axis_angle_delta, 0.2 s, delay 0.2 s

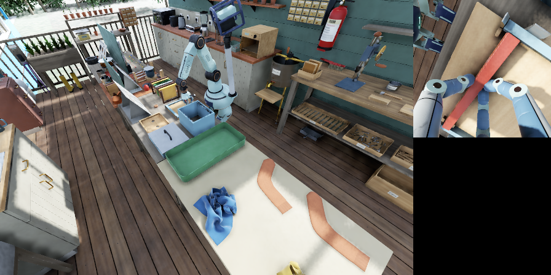R 300 41 37, -18 1 -98, 98 1 -18, 13, tips 0 -22 146, 6 8 144, -9 8 143. Base. Camera 1000 1306 984, -41 -58 -70, -79 61 -5

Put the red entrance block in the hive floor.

position: -0.5 0.0 -0.4; rotation: -0.03 -1.00 0.00 8.5; gripper: 0.0; thumb: 0.0 1.0 -0.4; index: -0.3 -0.6 -0.3; middle: 0.3 -0.4 -0.2
base: 0.0 0.0 0.0
